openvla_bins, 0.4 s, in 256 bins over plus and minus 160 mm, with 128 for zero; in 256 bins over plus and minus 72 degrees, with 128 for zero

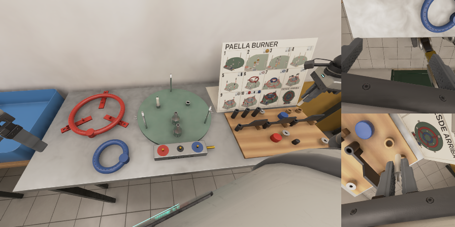R 585 -68 552, 0 62 78, 26 -75 60, 11. L -358 67 297, 0 62 78, 99 11 -9, 110. Base. Head -22 52. Camera 1340, 0 -62 -78

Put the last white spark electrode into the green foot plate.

47 124 125 128 132 133 19 128 128 128 128 128 128 255 128 128 128 128 128
